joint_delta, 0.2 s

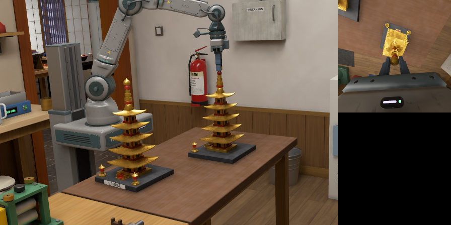R joints -26 20 2 86 -1 73 8, 517 240 376, 1 0 -100, -36 93 -1, 24. Torso joints 529. Base. Camera 1440 -1442 631, -56 80 -22, 82 57 -6

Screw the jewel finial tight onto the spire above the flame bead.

R465502455499516503763476 B500500500
